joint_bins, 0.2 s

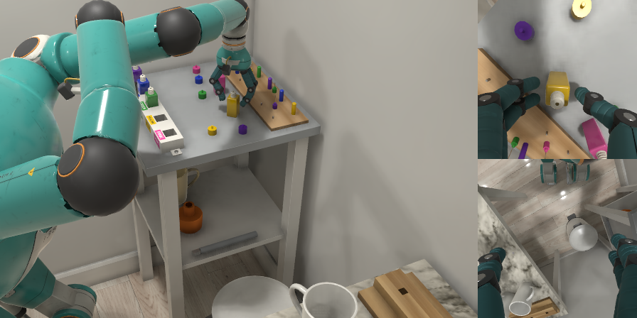R joints 144 57 -62 122 130 -98 14, 299 -55 242, 0 0 -100, 0 100 0, 126, tips 0 -75 146, 12 74 147, -12 74 147. L joints 143 15 122 96 -110 -75 -91, 499 439 55, 1 -1 -100, -96 29 -1, 43, tips 0 30 145, 12 -29 147, -12 -29 147. Torso joints 360. Base. Camera 504 -875 847, 1 80 -60, 100 0 2

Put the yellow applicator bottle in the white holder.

128 128 128 128 128 128 128 255 128 128 128 128 128 128 128 128 128 128 128 128 129 129 129 127 86 128 128 128 128 128 128 128 128 128 128 128 128 128
